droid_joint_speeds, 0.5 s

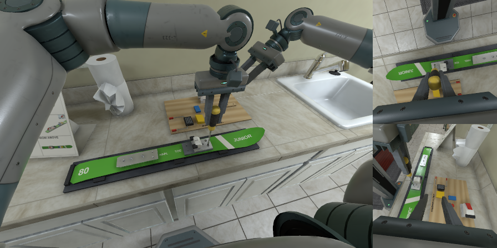R joints 110 67 -100 94 -45 78 -64, 577 -328 229, 0 66 -75, 100 0 0, 44. L joints 110 -7 -88 94 -71 88 -81, 437 -188 197, 0 0 -100, 4 100 0, 29. Torso joints 712. Base. Head -14 46. Camera 134 -22 524, 67 -16 -72, -23 -97 0

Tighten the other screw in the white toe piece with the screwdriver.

[0.00, 0.00, 0.00, 0.00, 0.00, 0.00, 0.00, 0.65, 0.24, -0.02, -0.25, -0.01, 0.24, -0.26, 2.11, 1.00, 0.000, 0.000, 0.000, 0.000, 0.00, 0.00]
